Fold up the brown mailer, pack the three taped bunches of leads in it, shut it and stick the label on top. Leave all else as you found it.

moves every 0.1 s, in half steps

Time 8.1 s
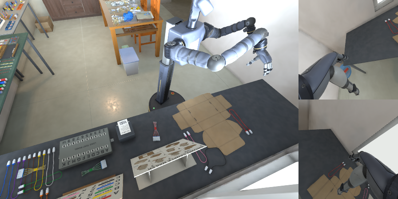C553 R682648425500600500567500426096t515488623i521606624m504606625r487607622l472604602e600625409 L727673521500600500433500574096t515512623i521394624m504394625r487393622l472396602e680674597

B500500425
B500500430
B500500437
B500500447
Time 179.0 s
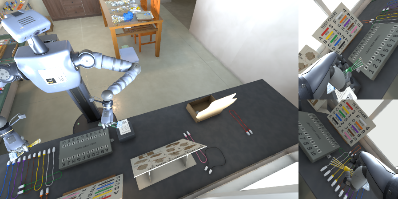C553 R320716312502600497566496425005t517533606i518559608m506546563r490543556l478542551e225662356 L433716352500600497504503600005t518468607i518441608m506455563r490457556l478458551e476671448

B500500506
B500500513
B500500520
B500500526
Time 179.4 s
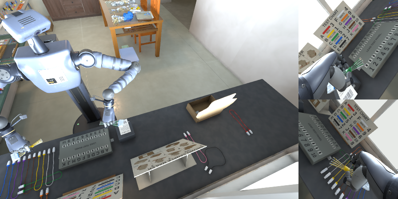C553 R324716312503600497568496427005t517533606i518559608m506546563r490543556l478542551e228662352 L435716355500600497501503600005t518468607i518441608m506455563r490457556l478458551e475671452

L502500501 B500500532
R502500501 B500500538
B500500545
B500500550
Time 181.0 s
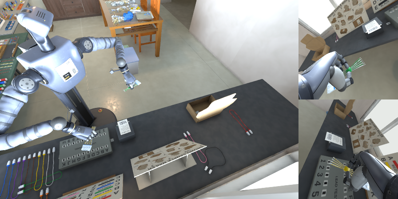C553 R413716334504600500600496496005t517533606i518559608m506546563r490543556l478542551e316663297 L463716443502600497432503573005t518468607i518441608m506455563r490457556l478458551e425670541

R500500500 B500500587
B500500587
B500500586
B500500584
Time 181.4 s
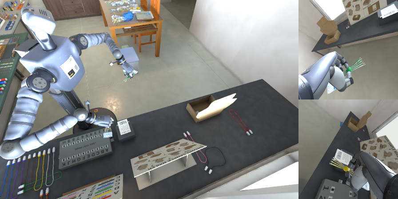C553 R436716356504600501598496521005t517533606i518559608m506546563r490543556l478542551e352663295 L457716474503600498415503553005t518468607i518441608m506455563r490457556l478458551e395670559

B500500581
B500500578
Lt500496498i501507496 B500500576
B500500572
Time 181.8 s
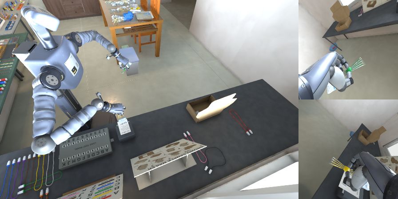C553 R451716381503600501590496543005t517533606i518559608m506546563r490543556l478542551e383663302 L444716500503600499405503532005t518468607i518441608m506455563r490457556l478458551e364670568

B500500568
B500500563
R499500497 B500500559
B500500554
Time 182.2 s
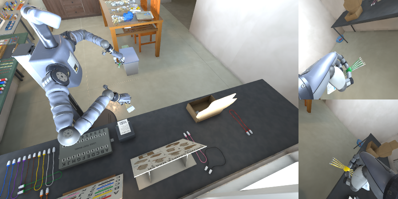C553 R459716403503600502580496560005t517533606i518559608m506546563r490543556l478542551e408663312 L429716519503600499401503513005t518468607i518441608m506455563r490457556l478458551e338670570

L501500498 B500500548
B500500542
B500500536
B500500530
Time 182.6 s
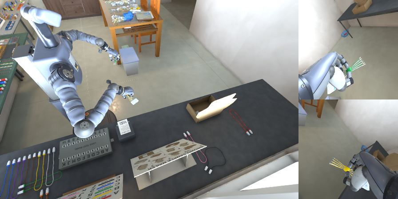C553 R462716418503600502572496569005t517533606i518559608m506546563r490543556l478542551e423663322 L418716529503600500400503500005t518468607i518441608m506455563r490457556l478458551e321670568

B500500523
R499500497 B500500517
L501498498 B500500510
hold
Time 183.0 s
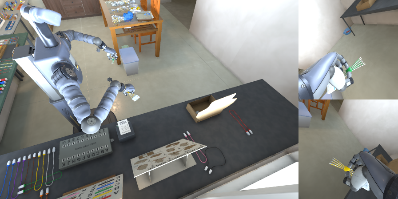C553 R463716425503600503568496573005t517533606i518559608m506546563r490543556l478542551e428662326 L412716533503600500400503495005t518468607i518441608m506455563r490457556l478458551e313670567

L501500498 B503500501
B508500500
B513500500
B518500499
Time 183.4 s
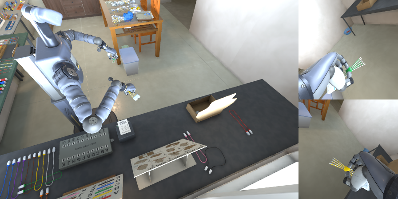C553 R465716426503600503568496573005t517533606i518559608m506546563r490543556l478542551e431662328 L415715534504600500400504495005t518468607i518441608m506455563r490457556l478458551e316671568

B523500499
B528500500
B533500500
B538500500
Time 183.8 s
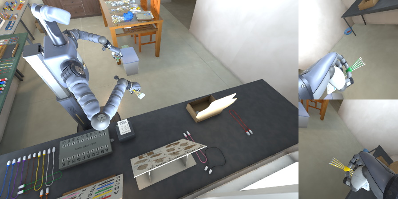C553 R476716431503600503568496573005t517533606i518559608m506546563r490543556l478542551e442662333 L425715539504600500400504495005t518468607i518441608m506455563r490457556l478458551e327671573

B542500500
B546500500
B550500500
B555500500
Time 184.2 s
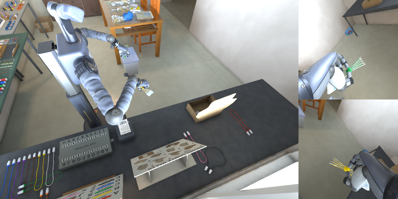C553 R494716439503600503568496573005t517533606i518559608m506546563r490543556l478542551e459662341 L443716548504600500400504495005t518468607i518441608m506455563r490457556l478458551e344671581

B558500500
B561500500
B564500500
B567500500
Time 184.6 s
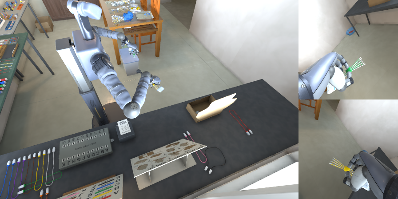C553 R517716450503600503568496573005t517533606i518559608m506546563r490543556l478542551e483662352 L466716558503600500400503495005t518468607i518441608m506455563r490457556l478458551e368671592

B569500500
B571500500
B573500500
B575500500
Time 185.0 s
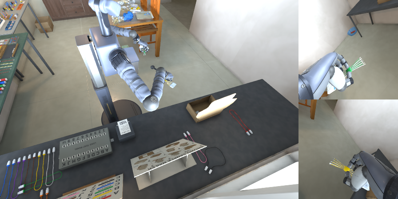C553 R544716463503600503568496573005t517533606i518559608m506546563r490543556l478542551e510662364 L494716571503600500400503495005t518468607i518441608m506455563r490457556l478458551e395671605

B576500500
B576500500
B576500500
B577500500
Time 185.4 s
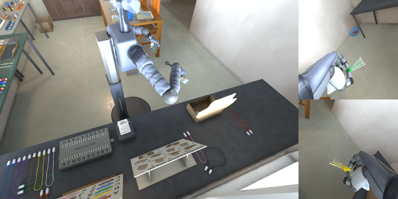C553 R574716476503600503568496573005t517533606i518559608m506546563r490543556l478542551e539662378 L523716585503600500400503495005t518468607i518441608m506455563r490457556l478458551e424671619

B576500500
B575500500
B574500500
R498498499 B573500500
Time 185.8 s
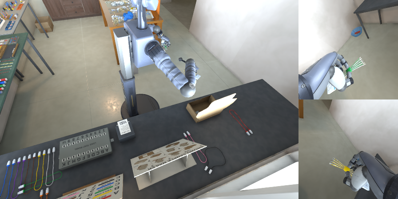C553 R603716490503600503568496573005t517533606i518559608m506546563r490543556l478542551e569662392 L553716599503600500400503495005t518468607i518441608m506455563r490457556l478458551e454671632

B571500500
B569500500
B566500500
B563500500
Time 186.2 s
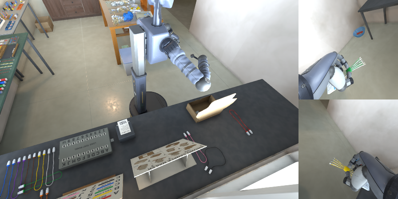C553 R630716502502600503568496573005t517533606i518559608m506546563r490543556l478542551e595662404 L579716611503600500400503495005t518468607i518441608m506455563r490457556l478458551e480671645

B560500500
B557500500
B554500500
B550500500
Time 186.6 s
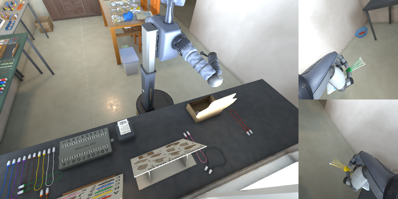C553 R652716513503600503568496573005t517533606i518559608m506546563r490543556l478542551e618662415 L602716622503600500400503495005t518468607i518441608m506455563r490457556l478458551e503671655

B545500500
B541500500
B536500500
B532500500
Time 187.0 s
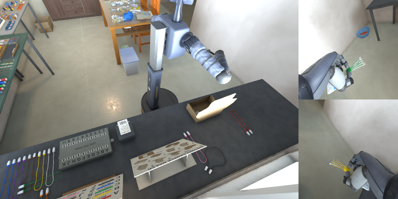C553 R669716520502600503568496573005t517533606i518559608m506546563r490543556l478542551e634662422 L618716629503600500400503495005t518468607i518441608m506455563r490457556l478458551e519671663

B527500500
B522500500
B516500500
B511500500
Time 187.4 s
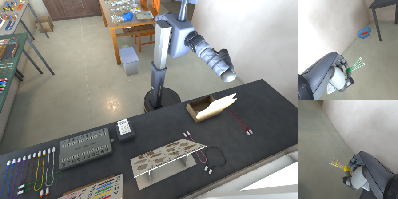C553 R678716525502600503568497573005t517533606i518559608m506546563r490543556l478542551e643662426 L627716633503600500400503495005t518468607i518441608m506455563r490457556l478458551e528671667

B507500500
L498498499 B503500499
B500500495
B500500488
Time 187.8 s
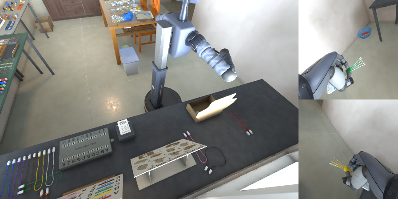C553 R679716525503600503568496573005t517533606i518559608m506546563r490543556l478542551e644662427 L629716634503600500400503495005t518468607i518441608m506455563r490457556l478458551e530671668

B501500480
R501500498500502500500 B502500473
L503500499 B502500467
B502500460
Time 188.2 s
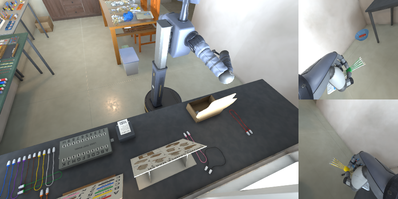C553 R678716516503600502574496567005t517533606i518559608m506546563r490543556l478542551e636662421 L637716628503600500400503503005t518468607i518441608m506455563r490457556l478458551e540671669

R498500499 B503500454
B504500449
L501500498 B504500444
R501500498 B504500438
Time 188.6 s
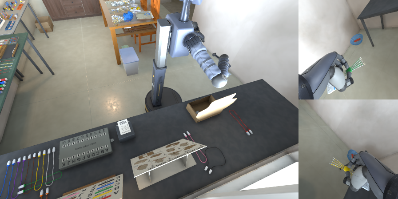C553 R676716498503600502583496555005t517533606i518559608m506546563r490543556l478542551e620662411 L651716616503600499402503517005t518468607i518441608m506455563r490457556l478458551e562671671

L501500498 B504500433
B504500429
B505500426
B505499422
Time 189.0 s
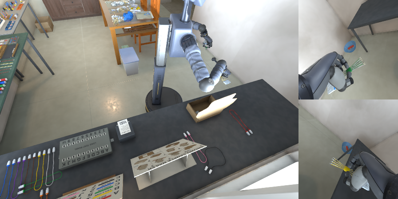C553 R667716475503600501593496537005t517533606i518559608m506546563r490543556l478542551e594662401 L667716595503600499407503537005t518468607i518441608m506455563r490457556l478458551e592671667

B505499419
B505499417
R498500499 B506499416
R498500499 B506499414
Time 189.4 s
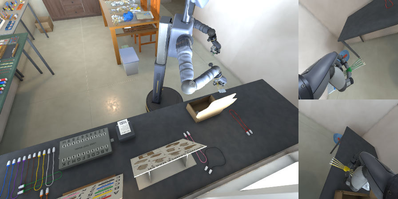C553 R652716450504600500599496514005t517533606i518559608m506546563r490543556l478542551e563662396 L681716567503600498419503559005t518468607i518441608m506455563r490457556l478458551e625671655

B506499413
B506499413
B505499414
B505499415
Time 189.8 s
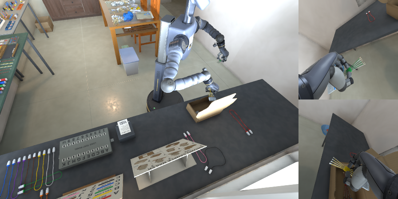C553 R629716429504600499599496488005t517533606i518559608m506546563r490543556l478542551e530662399 L688716534502600497437503577005t518468607i518441608m506455563r490457556l478458551e656671634

B505499417
B505499419
B505499422
B505499425
